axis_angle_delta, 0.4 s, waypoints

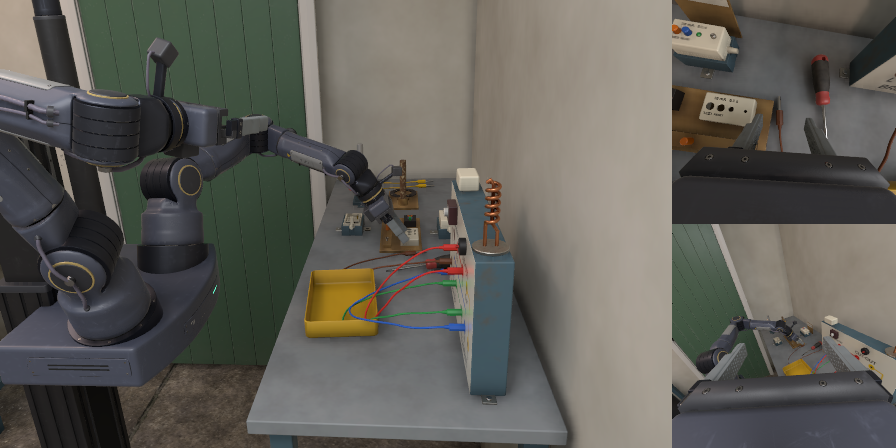R 329 -203 486, 32 94 -13, 94 -33 -12, 110. L 591 373 68, 57 3 -82, 6 -100 1, 60. Base. Camera 574 -1003 625, -11 93 -36, 99 9 -5

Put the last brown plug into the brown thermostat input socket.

right position: 0.0 0.0 0.0; rotation: 0.52 -0.85 -0.03 0.1
left position: 0.3 0.2 -0.9; rotation: 0.94 0.09 0.34 0.2
base: 0.0 0.0 0.0
